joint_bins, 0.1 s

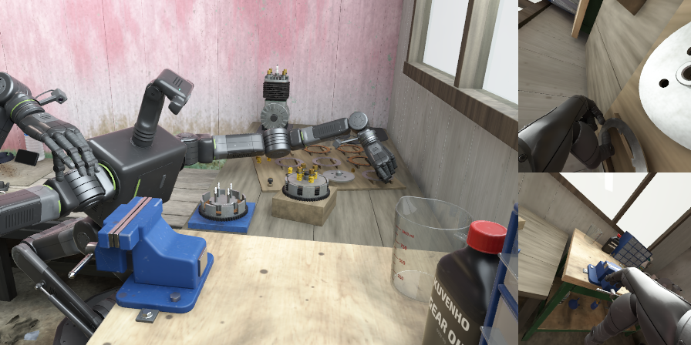R joints 153 88 -46 123 -75 112 -142, 330 -377 233, 34 0 -94, 94 0 34, 96, tips 15 -12 123, 21 106 124, 4 106 125, -13 107 122, -28 104 102. L joints 113 45 -51 35 85 -75 -78, 762 497 17, 37 26 -89, -58 81 -1, 6, tips 18 -31 106, 18 -61 108, 6 -43 71, -10 -40 63, -21 -39 57. Torso joints 54. Base. Camera 1056 -906 541, -46 82 -34, 87 50 2

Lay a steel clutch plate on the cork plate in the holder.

128 128 128 128 128 128 128 255 128 128 128 128 128 128 128 128 128 128 128 128 128 128 128 130 127 128 126 127 127 128 0 128 128 128 128 128 128 128 128 128 128 128 128 128 127 127 128 128 128 128
